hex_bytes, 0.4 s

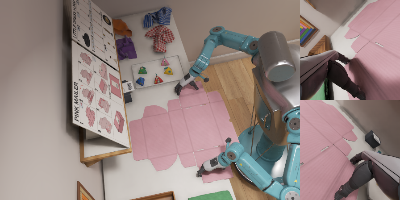R 54 1413 1076, 9 100 1, -98 9 -16, 96, tips 15 -12 123, 21 105 124, 5 106 125. L 135 1413 569, 8 100 1, 98 -8 16, 96, tips 15 12 123, 21 -104 125, 5 -107 125. Base. Camera 2213, -10 80 59, 99 12 0

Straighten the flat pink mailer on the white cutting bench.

8017D862A8198318170008008008008008008007F18028028DF8696BE8397CF9290D58007C380E80084D8087F38197EF800800800
